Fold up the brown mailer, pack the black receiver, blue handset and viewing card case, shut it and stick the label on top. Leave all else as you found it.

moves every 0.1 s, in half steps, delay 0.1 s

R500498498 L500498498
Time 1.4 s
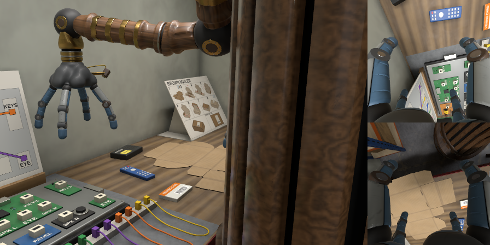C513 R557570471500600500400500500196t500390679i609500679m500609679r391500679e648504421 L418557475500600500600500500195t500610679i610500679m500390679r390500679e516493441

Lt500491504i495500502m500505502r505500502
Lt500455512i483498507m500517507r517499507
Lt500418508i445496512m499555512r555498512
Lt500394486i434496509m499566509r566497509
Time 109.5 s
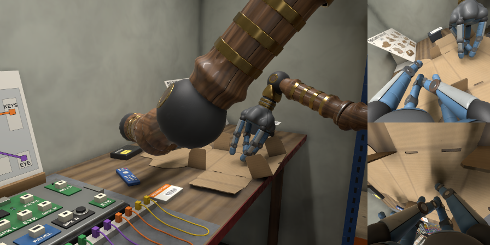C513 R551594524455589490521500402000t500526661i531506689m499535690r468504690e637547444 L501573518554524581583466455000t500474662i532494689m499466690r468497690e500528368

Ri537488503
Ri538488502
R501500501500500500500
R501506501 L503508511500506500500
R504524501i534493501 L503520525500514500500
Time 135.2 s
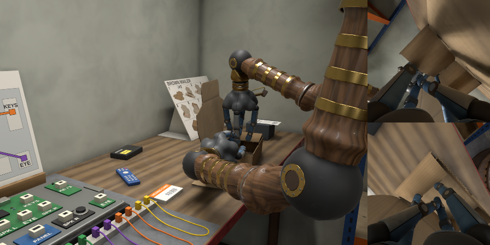C513 R553582543508598518463520409000t500527661i532504690m499536690r467489689e615538455 L539585507546510588495599491000t500472661i533502690m499464690r462502691e546550353

Rt500503496r500507501 Li502507500r504504499
Rt500502498r500507501 Lr504503499
Rt500502498m500497499r500506500 Li501506500r503502499
Rr501506500 Li501505500r500501500
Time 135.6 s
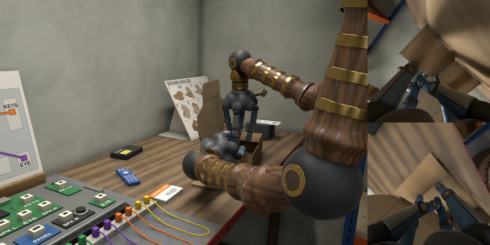C513 R553582543508598518463520409000t500527660i532505690m499536690r468497690e615538455 L539585507546510588495599491000t500472661i533501690m499464690r466501690e546549353

Rr500507499 Li501504500r501500500
R504502499m500499500r497508500 Li501503500r501500500
Li501502500r501500500
Rr498504500 Li501501501r502501499
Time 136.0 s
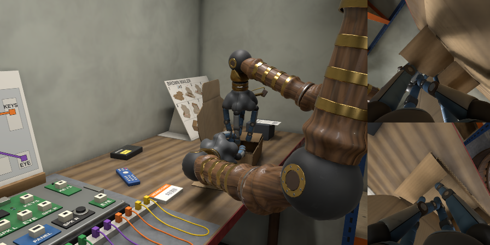C513 R553582543508598518463520409000t500528660i532505690m499536690r468505689e615538455 L539586507546510588496599491000t500472661i533499690m499464690r466498690e546550353

Rr499502500 Lr503501499
Rm500497499r499501500 Li499501500
Rr499500500 Li496501499
Rt500502498r500499500 L504510496i496501499
L504518496i499501499r501501500
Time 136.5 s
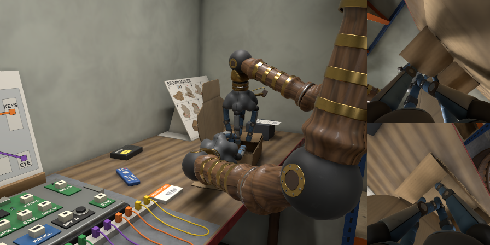C513 R553582543508598518463520409000t500528660i532505690m499536690r467506689e615538455 L539586507546511588495599491000t500472661i534496690m499464690r468497690e546549353

R501492499r501498500 L504524496i501501500
R501468499 Li500503500
R501448501499502501500r501498500 Lr500506500
R503442508494510503500e470480516 Li500507500r500508500
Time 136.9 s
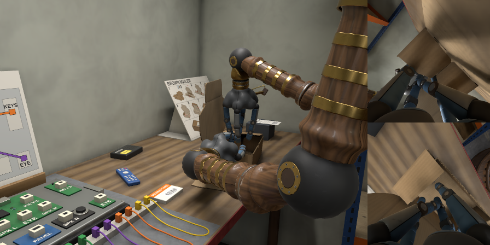C513 R553579542508598518463520409000t500528660i532505690m499536690r468505689e615537455 L539587507547513588495599488000t500472661i532491689m499464690r469492689e545549353

R504448516487518504500 Li500508500r499508500
R504458518483524506500t500503498 Lr498509500
R506470523483526509500 Li502509501r497510501
R507478524482526510500t500502499e468470530 Li502510501r497511501
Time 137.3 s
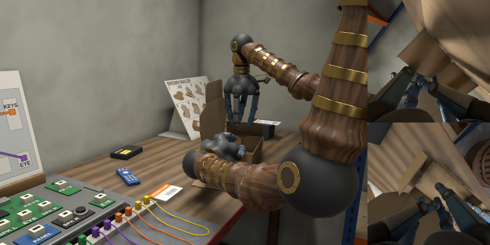C513 R554568545506599509452511413000t500528660i532505690m499536690r468503689e609533460 L539587507546514588495599487000t500472661i530491689m499464690r471492688e545549353

R510484524482528510500e451464516 Li503510501r497512501
R509486523483528509500e435454506 Li502511501r496512501
R506488523483528509500m500498500e435448509 Lr495512501
R507488524480528509500t500501499e442446519 Li502512501r495512501
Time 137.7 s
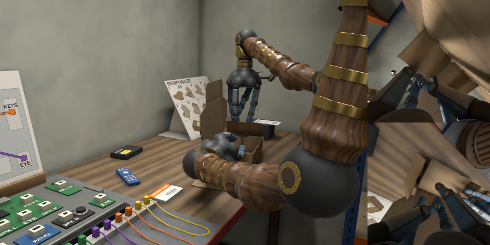C513 R555564550498600495434495425000t500529660i532505690m499536690r468503689e599525464 L539587507546514588494599488000t500472661i531492689m499464690r470494689e545549353

R510490524480528509500m500498500e454448527 Li502511500r495513501
R509494525483530509500t500500499e465452530 Li504511501
R509494525483530509500t500501499e471452533 Li504511501
R510496524483528509500m500496499e481458537 Li504512501r495514501
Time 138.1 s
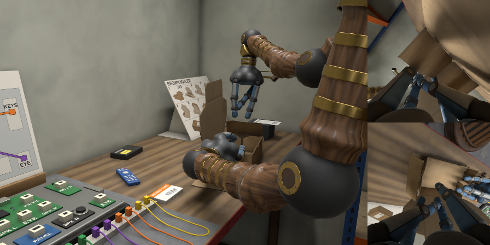C513 R556562555488597481420479444000t500529660i532505690m499538691r468503689e588514469 L539587507546513588494599488000t500472661i531493689m499464690r469494689e545549353

R510498524483528509500t500501499 Li504512500
R510500524482530510500t500501498
R509502525482530510500m500498500 Li504512500r496514501
R510504524482530510500t500501499
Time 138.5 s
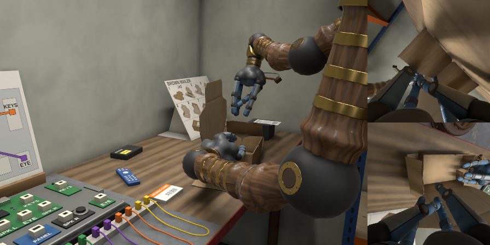C513 R558561560475593472412466467000t500528660i532505690m499536690r468503689e586506477 L539587507546513588494599488000t500472661i531494689m499464690r468495689e545549353

R510504524482530510500t500503497m500497500 Li503513501r496514501
R510504524482530510500t500504497m500495499 Li502513501r496514500
R510504524482528510500m500496499 Li502513501r495514501
R510506524482528510500t500503497 Li505513501
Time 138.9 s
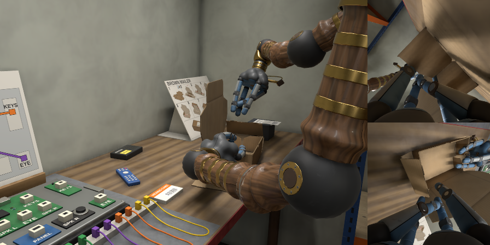C513 R559562565461586466410457494000t500528660i532505690m499538691r468503689e588501485 L539587507546513588495599488000t500472661i530494689m499464690r468496690e545549353

R509506523482530510500t500501499m500496499 Li506513501
R510506521482530510500 Li507513501r502514499
R510506521483528509500t500500499e513484527 Lr504514498
R506502514492516506500t500500499 Li505513501r498514499
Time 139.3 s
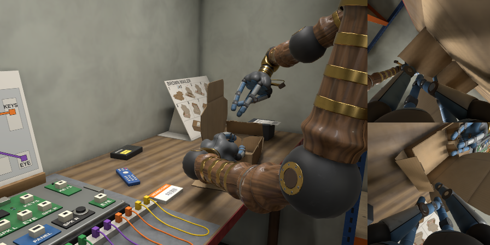C513 R561563571447577464415451521000t500528660i532505690m499537690r468503689e592498493 L539587507546513588495599488000t500472661i531494689m499464690r466496690e546549353

R501500504499506501500 Lr495514500
R500500497 Li503513501r493514500
R500498497500500500500 Lr493514500
Li503513501r493514499
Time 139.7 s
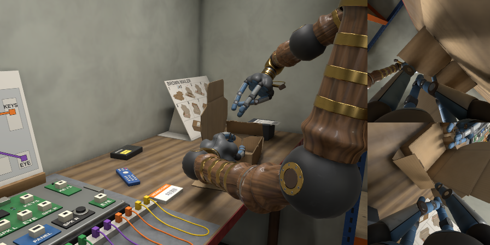C513 R561564573442574465419450529000t500527660i532505690m499536690r468503689e592497494 L539587507545513588495599488000t500472661i533495690m499464690r470497690e546549353

R501500499 Lr492513499
R503512503499500501500
R504542518494500503500 L503522491i505512501
R507566527493502501500 Li504512500r487514502
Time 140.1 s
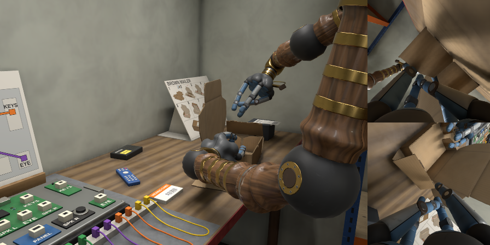C513 R562565573442573465419450530000t500527660i532505690m499536690r468503689e593497495 L540586507547513588494599489000t500472661i532496690m499464690r470496688e545549353

R507568521493502501500 Li503511500r486514502
R501556504 Lr495515501
R494538483 Lr498517501
R486522466 L500522492i507513501r500518500
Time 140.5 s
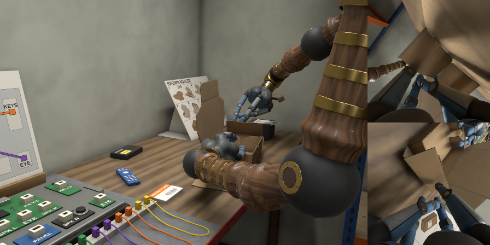C513 R562579577441570461420450532000t500527660i532505690m499536690r468503689e605498505 L540587507547513587493599488000t500472661i530494689m499464690r463494689e545549353

R478506454i501500500e456518451
R478500445e450518442 L500522492i508513502r498518500
R477500444e458518442 Li507514502r493518501
R477502446t500502499i501500500 Li507514501r493519501
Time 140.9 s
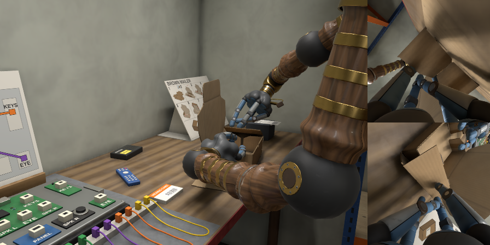C513 R559581567440571462420450533000t500527660i532505690m499536690r468503689e597502494 L539587507546513588494599488000t500472661i531494689m499464690r467495689e545549353

R480508449m500496499 Li505514501r494519501
R485510458503500500500 Li505514501
R493508476514496500500t500501499m500497500 Lr496519501
R498506487524494498500i499500500m500498500 Lr499519500
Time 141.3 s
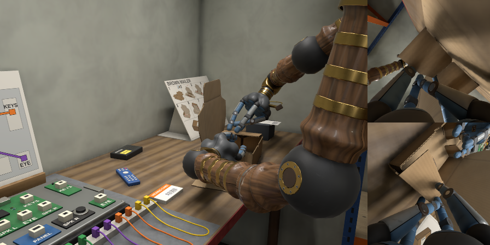C513 R555582557440572463420450532000t500528660i533506690m499536690r468504689e590507482 L540587507546513588494599488000t500472661i534494690m499464690r466495690e545549353

R500504492528494500500m500496499
R500506492528494500500t500500499i499499500 Li504515500r499518499
R500506492528494500500
R500506492528492500500t500502498i500498500e494522446
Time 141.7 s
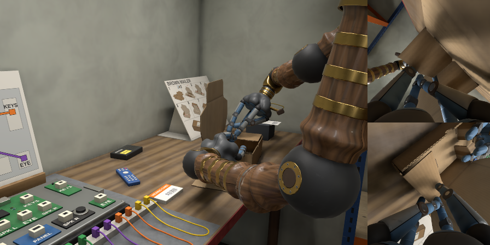C513 R554584555442578476418445518000t500527660i532507690m499536690r468504689e587512469 L539587507546513588494599488000t500472661i533494690m499464690r469497689e545549353

R501506493528494500500t500503497 Lr494517501
R501508493525494500500m500498500r501500500
R503508494525494500500t500502498i501497500 Lr494517501
R501508496528494500500 Lr494517500
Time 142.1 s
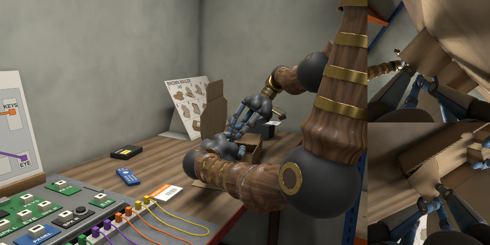C513 R555585554443582491418443502000t500528660i531506689m499536690r467503690e587518457 L539587507546513588494599488000t500472661i532494689m499464690r469497690e545549353

R500508494528494500500r502500500 Lr493517500
R501508493528496500500 Li505515501
R501508496530496498500m500497499r502501500e517524446 Lr493516500
R499508499531494497500r503501499
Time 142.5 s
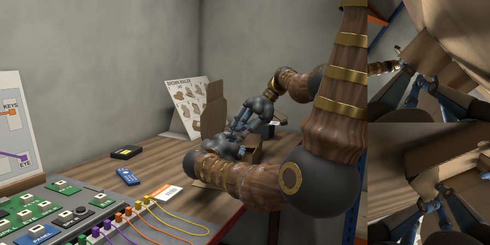C513 R555586553444582506418445486000t500527660i531506689m499537691r467503690e590525445 L539587507546513588494599489000t500472661i532494689m499464690r469497689e545549353

R499510499531494497500r504501499 Lr494516501
R499508499527494498500r504501499 Lr496516501
R499504499516498498500m500498500r499501500 Lr495516501
Ri501498501r501501499 Li504516500r494516500
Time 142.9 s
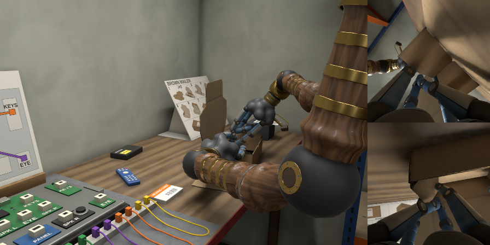C513 R555587553445580522418451471000t500528660i531505689m499536690r468503690e596530434 L539587507546513588494599489000t500472661i533494690m499464690r468497690e545549353

hold
Ri502498501m500496499r501502499 Lr493515501
Ri502499501 Li505516501
Ri501499500r502502500
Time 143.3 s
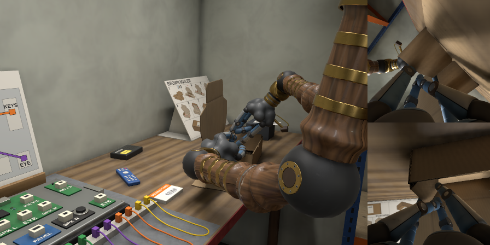C513 R555587553445580524417452470000t500528660i532505690m499537691r468503689e597531433 L539587507546513588494599489000t500472661i530494689m499464690r469497689e545549353

R500502503506494497500i498499499r503502499
R501502504513484493500i501499500r502503500 Li506516501r493515500
R501504504517480491500m500498499e521516498
R501504504520480491500i505498500 Lr494515500
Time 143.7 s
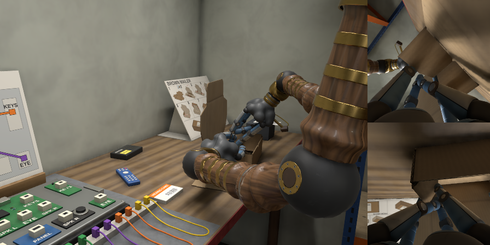C513 R555588554446581524418456463000t500528660i529505689m499536690r468502689e599532433 L539587507546513588494599488000t500472661i532495689m499464690r468497690e545549353

R500504503520482491500i506497500m500499500 Li505515501
R501504504518486493500t500496504i506497500m500499500 Lr494515501
R501504504518486493500i507496500m500499500 L501526493
R500506506520488494500i507494500 L501528496i506515501r494514501
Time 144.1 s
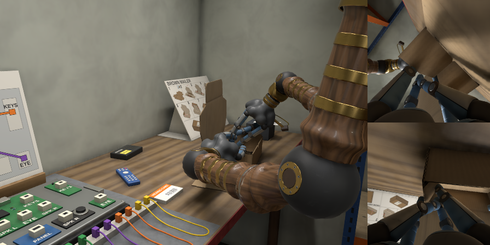C513 R555588555448580528421467447000t500527660i529508689m499537690r468503690e604536432 L539587507546513588494599489000t500472661i533495690m499464690r468497689e545549353

R499504501520498497500t500504496m500497499r501504499e524512473 L501530496i504515500
R499500499517510503500i504491499 L501532496
R499496496517518506500t500502498i500490499r500505499 L501532496r496517500
R499494496518522507500t500501499i501490500m500501501r501506500 Li504518500
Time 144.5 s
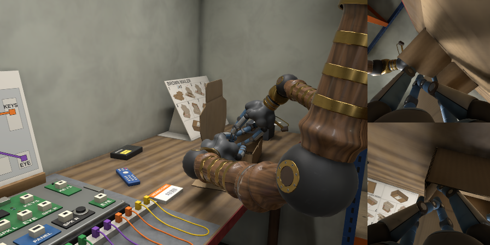C513 R555588555449577538422476443000t500527661i535509688m499535690r468502689e609539426 L539587508546514588494599487000t500472661i533493690m499464690r467493690e544549354

R497490497518512510500t500502499r502505499 Lr495521501
R496488499517498511500i498491500m500498500r502504499 Li505520501r493522501
R496488501513488504500t500501500i496493500m500495499r503504499e533516498 Li505521501
R494494503507480496500t500502498i495495500r503502499e527514521 Li505521501r493523500
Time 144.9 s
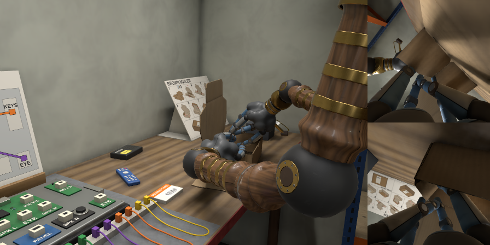C513 R554585554447567552419477446000t500527661i540504689m499537691r468505689e615541417 L539587508546515588494599487000t500472661i532492689m499464690r468492690e544549354

R494498506506474491500t500503497i494496500r500497501 Li504522500r493524500
R493500507504474490500i493497499r499496501 Lr493525501
R499504507508476489500t500502498i493498499 Li504523500r492525501
R503508508514478489500 Lr493526500
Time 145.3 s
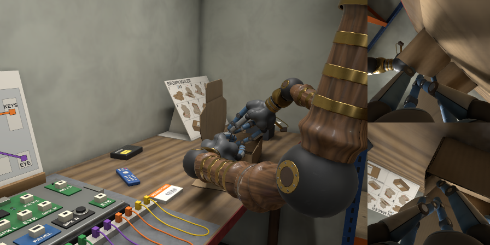C513 R552584554443568545428484432000t500527661i539503690m499536690r468505690e621544423 L539587508546515588494599487000t500472661i531492689m499464690r468493689e544549354

R507512510517478489500t500502499i495496500e531512517 Li505523500r495526499
R509512514520478486500i495494500 Li504524500r497526499
R507510513515484490500t500503497i492491499 Lr494526499
Ri491490499 Li502523500r496526499
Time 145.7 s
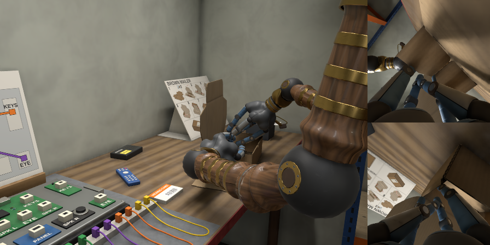C513 R552585555442569543440499420000t500527661i534512690m499536690r468504690e627546428 L538587508545514588495599487000t500472661i533494689m499464690r467495690e545549354

Rm500497499 Lr493526499
R504506510t500502498i494488499 Li501523499r495526498
R504506510503500497500t500501498i495487499 Li500523499r493526498
R504502510t500501499i495486499m500498500 Li499523499r495526498
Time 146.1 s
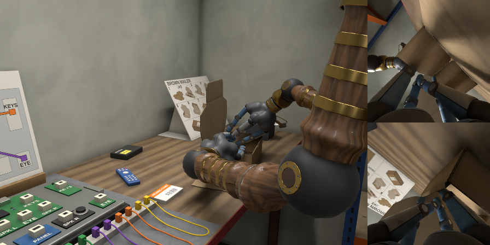C513 R553585555441569542442501418000t500528661i532513689m499536690r467504690e629547428 L539587508545514588494599488000t500472661i535494690m499464690r467495690e545549354

R504498510503502500500t500500499i495485499r501499499 Lr493526498
R506496511503500500500t500505495i494484499 Lr495526497
R506496511506498497500t500505495i493483499m500496499 Li499523499r491526498
R506498511504498496500t500506494 Lr488527498
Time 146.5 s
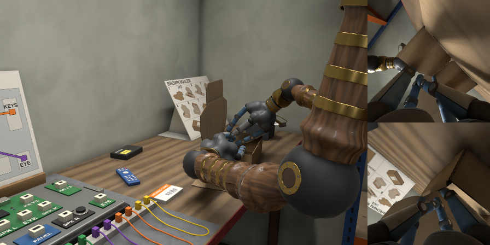C513 R552585555441569542443501418000t500527661i532513689m499537691r469503689e629547428 L539587508545514588494599488000t500472661i535494690m499464690r467496690e545549354

Rt500505495i493482499r499500501 Li502523499r486526499
R507502510504500499500i494481499m500497499 Li501524499r485526499
R507502510t500504496i494480498 Lr483526500
Rt500500499i494479498m500498499 Li503524499r481526501
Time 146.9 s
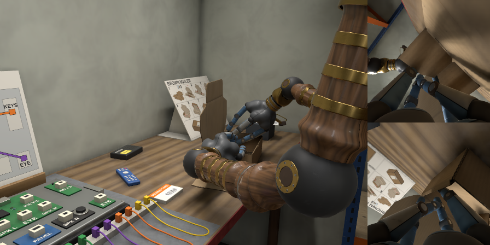C513 R553584555441569542444503417000t500528659i532513689m499536690r467503690e629547429 L540587508547514587493599488000t500472661i530494689m499464690r468496687e544549354

Ri494478498m500499500 Li499523497r492526500
Ri494477499
Rt500501500i493477498 Li508524500r496526500
R506502508497508503500i493476498 Li512524502
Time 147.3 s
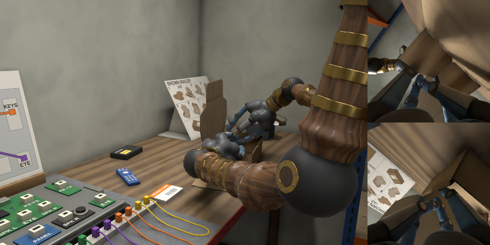C513 R552584555441569542444503417000t500527659i532512689m499536690r467503690e629547429 L540587508546514587493599488000t500472661i523494686m499464690r465497688e544549354

R504500507490516507500i494475498m500498500e479494490 Li513524502r494526500
R501500507489518509500i493474498e470490488 Li511524502r495526500
R501500507489520509500i492476497m500496499 Li511524501
R501500507486520509500i493478497m500495499 Lr493526500
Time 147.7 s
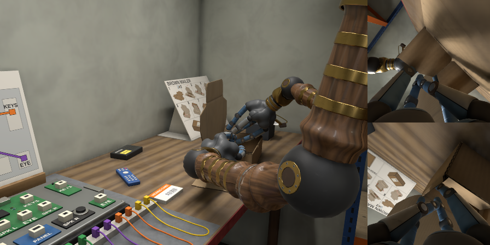C513 R552584555441569542437493422000t500527660i532505689m499537691r467503690e625545427 L539587508546514588494599488000t500472661i529495688m499464690r466497689e545549354

R503502506486518509500i493481497 Lr496526499
R503502506489518509500i492483497 Li508523501
R503500506490516507500t500500499i492484497 Lr497526498
R501500504490514507500i493487497 Lr497526498
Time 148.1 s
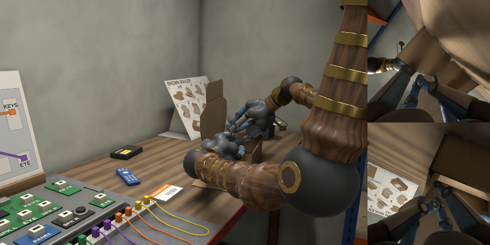C513 R551583554441569542428479434000t500527661i532495690m499536690r467503690e619543425 L539587508545513588494599488000t500472661i532495689m499464690r466496690e545549354

R501502504490514507500t500501499i493491497e473488490 Lr497526498
R501508501494510503500i494494498
R501514499i494497498 Lr496526499
R501518499504496496500i496499499 Li504523499r497526499
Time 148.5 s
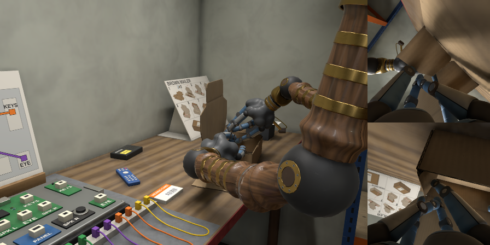C513 R551584554441569543424471442000t500527661i529491689m499535690r467503690e615541423 L539587508545514588494599488000t500472661i533495690m499464690r469497689e545549354

R501520499508492494500i499501500
R499518499504494490500i501501500 Lr496526499
R499514499497496483500i501501500m500497499 Li505523500r495526499
R497514500493498479500i502502501 Li505522500r494526500
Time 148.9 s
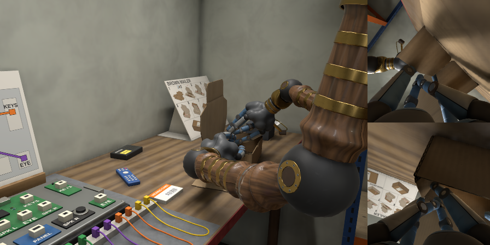C513 R551586553443569544425476439000t500527661i524495688m499536690r464504691e618542422 L539587508545513588494599488000t500472661i530495689m499464690r469497689e545549354

R497516500493498479500i505503501 Lr494525500
R497518500493498485500i505503501m500498500r507499498 Li507521501
Ri505503501m500499500r509498498 Li508520501r496525499
Ri505506501m500498499r511498498 Li508520501r498525498
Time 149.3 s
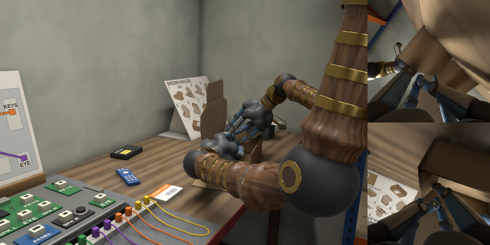C513 R552586552450576542423484438000t500527660i528499688m499536690r460505691e614541424 L539587508545513588494599488000t500472661i530497689m499464690r464497691e545549354

Ri503506501r511498498
Rr513498497 Li506519500r499525498
Rm500501500r515498497 Li507519500r500525498
Rt500501499m500502501r515498496 Li506518500r497525498
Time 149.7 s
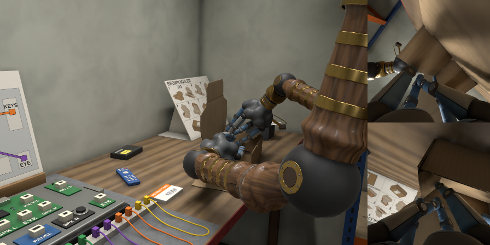C513 R551586553450576542423484438000t500527660i533505690m499535690r460504691e614541424 L538587508544513589494599488000t500472661i534497690m499464690r465497691e545549354

Rr516498496 Li505518500r499525497
Rt500502499r517498496 Li504518500r496525498
Rm500497500 Li503517500r498525497
R500514503494500500500t500501499m500496499r517497496e487496504
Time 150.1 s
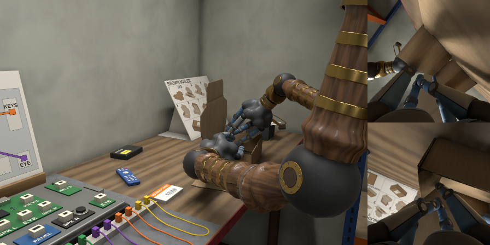C513 R551586553450576542423484438000t500528660i532505690m499538691r461504691e614541424 L538587508544513589494599488000t500472661i534497690m499464690r468497690e545549354

R500506506497502509500t500502498m500494499r519497495e497500500 Lr493525497
R501498507499502516500r520497495 Li505516500r492524498
R504492507500502517500t500501499i499499500r519497495 Lr494524498
R504494507494506514500 Lr491524499
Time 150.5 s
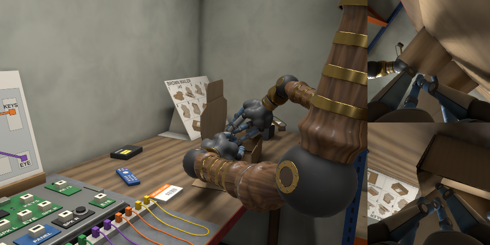C513 R551585553445572543424478439000t500528660i533507690m499537691r471503689e616542423 L539587508546514588493599488000t500472661i529496689m499464690r473497687e544549354

R501500507489512511500r504499499e476488499 Li510516501r489525501
R499504507487514510500t500501499i500497500r503500499 Li511516502r487524502
R499504507489514509500r500499500 Li511516502r487524502
R500508506493508504500r497499501 Li512517502r491524501
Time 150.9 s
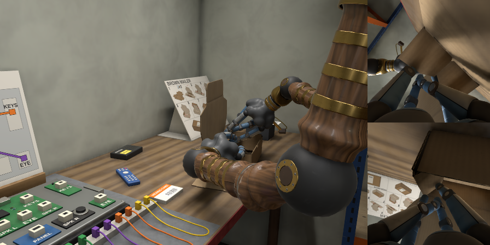C513 R551583554441568543422467446000t500528660i533506690m499537691r482503686e613540423 L539587508546514588493599488000t500472661i528495688m499464690r472497686e544549354

R500514503499500499500t500500499i499498499r494498502 Li511517502r490525501
R497520497506492494500i498498499r492497502
R497522492510486490500t500504496i499497499r492496503 Li511517502r492524501
R498522490510486487500t500506495i499497500r491495503e520510497
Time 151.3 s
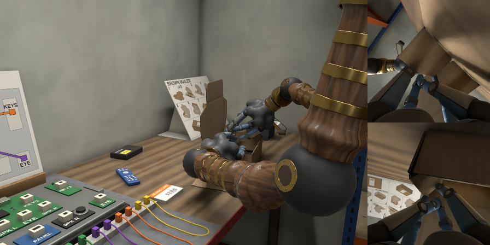C513 R551584554441568544422466447000t500527660i531506689m499536691r478506687e613541422 L539587508546514588493599488000t500472661i532494690m499464690r469497688e544549354

R496518490506490486500t500502498i499496500r490495502e506504497 Li509518501r495524500
R496516493501492487500t500501499m500497499r494495501 Lr495524500
R494514494501494487500t500498502i501497501r496496500
R496514496500496489500t500497503i503498501r500497500 Li508518501
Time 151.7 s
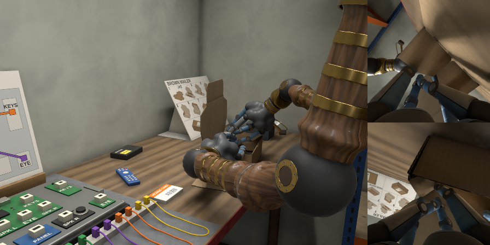C513 R551586552443570543424476439000t500528660i527505688m499537691r464503690e617542421 L539587508546514588493599488000t500472661i533494690m499464690r468497689e544549354

Rt500497502i505498501r500498500 Lr493525500
R499512501497498497500t500500499i507498502r501500500
Ri505498502r502500500 Li506518500
Rt500502498i505498501r504501499
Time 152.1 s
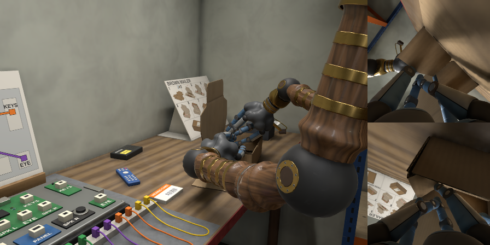C513 R551586551445571543425480438000t500525662i530505689m499535690r460501691e618543421 L539587508546514588493599488000t500472661i534494690m499464690r465497690e544549354

Rt500502498i503498501r507501499 Lr495524499
R497506503r508501499 Li508518501
R500496508499500504500t500503498i503499501m500497500r512501498 Li507518501r495524499
R503488514500500508500i501499500 Lr496524499
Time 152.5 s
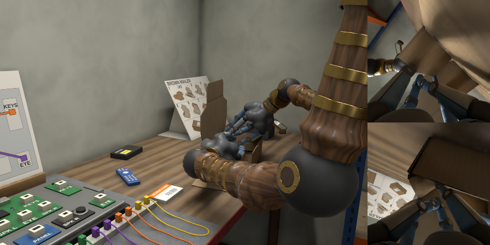C513 R551586551445571543425479438000t500526661i534505690m499535690r460502691e618542421 L539587508545514588493599488000t500472661i531494689m499464690r467496690e544549354

R504486516494508511500t500502499r510500497
R503490514487516513500m501497499r501500499e465484502 Li508518501
R499496510485516510500t500501499m501498499r497500501 Lr495525499
R499502507486516509500i498498499m500497499
